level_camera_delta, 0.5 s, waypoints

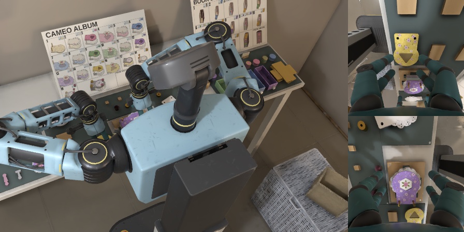R 14 1129 832, 13 99 6, 46 0 -89, 90, tips 19 -54 130, 19 53 130, -19 53 130, -19 -53 130. L -138 1135 717, 18 98 9, -46 0 89, 48, tips 19 32 131, 19 -32 131, -19 -32 131, -19 32 131. Base. Camera 1204, 10 80 59, 99 -12 0

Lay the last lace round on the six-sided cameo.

R503500505499506501509t500501501i500501501m500501501r500499501 L500500500500500500501t500500500i500500500m500500500r500500500 B500500500
